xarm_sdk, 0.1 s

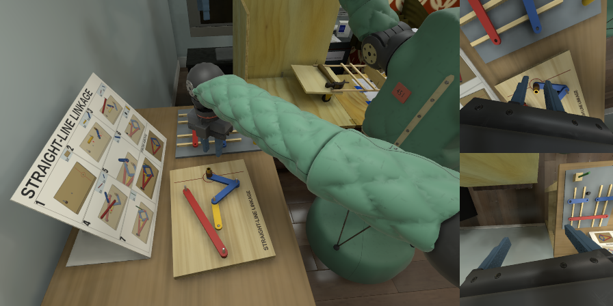R 685 -511 320, 0 0 -100, 0 100 0, 110. L 770 -30 93, 0 1 -100, -73 69 1, 32. Camera 845 466 576, -17 -69 -71, -97 26 -1
right.set_servo_cartesian([685.5, -511.4, 320.1, 179.9, -0.2, 180.0])
right.set_gripper_position(850)
left.set_servo_cartesian([770.2, -30.4, 93.1, 179.7, 0.3, -133.4])
left.set_gripper_position(246)

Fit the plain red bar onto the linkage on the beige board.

right.set_servo_cartesian([685.4, -510.8, 320.4, 179.9, -0.1, 180.0])
left.set_servo_cartesian([775.0, -99.0, 98.4, 180.0, 0.2, -122.4])
